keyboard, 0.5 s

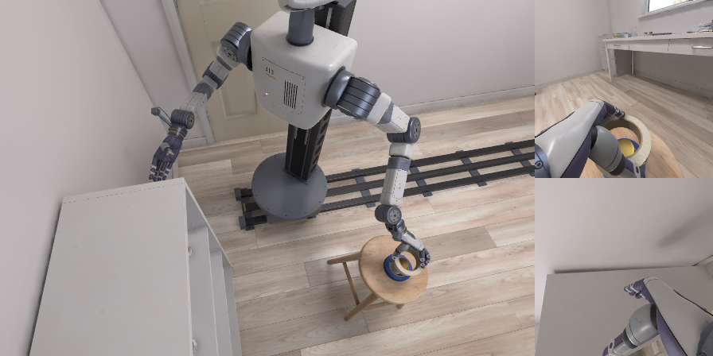R -374 776 501, 23 -25 -94, -71 61 -34, 96, tips 15 -12 123, 21 106 124, 4 106 125, -13 107 122, -28 104 102. L 542 1064 241, 1 81 -58, -97 14 19, 96, tips 16 11 123, 20 -98 127, 4 -109 124, -13 -106 122, -28 -101 104. Base. Camera 1649, -1 86 51, 100 1 0

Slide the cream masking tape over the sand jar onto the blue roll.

L> f3 k1 x11 thumb -1 -1 0 index 0 -1 0
